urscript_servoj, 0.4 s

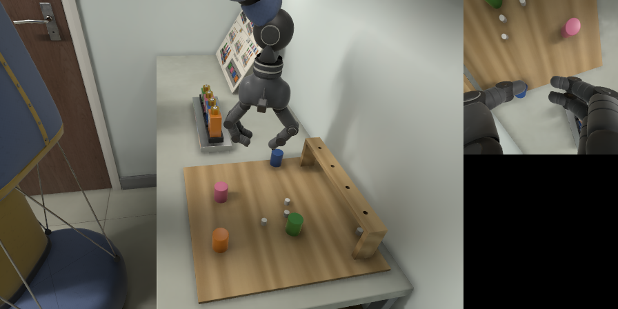R joints 125 14 -120 97 -66 31 -3, 768 8 106, -1 0 -100, -99 12 1, 41, tips 0 -39 165, 15 25 160, -15 25 160. Torso joints 534. Base. Camera 739 -586 531, -4 78 -62, 99 9 5
servoj([2.1852, 0.2509, -2.0906, 1.6954, -1.1591, 0.5489, -0.0498])
rq_move(186)
set_thumb([0.000, -0.039, 0.165])
set_index([0.015, 0.025, 0.160])
set_middle([-0.015, 0.025, 0.160])
set_torso([0.534])
set_base([0.000, 0.000, 0.0000])

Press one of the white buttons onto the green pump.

servoj([2.1562, 0.2783, -2.1334, 1.6450, -1.1503, 0.5305, -0.0161])
rq_move(215)
set_thumb([0.000, -0.027, 0.159])
set_index([0.015, 0.019, 0.160])
set_middle([-0.015, 0.020, 0.160])
set_base([0.000, 0.000, 0.0005])
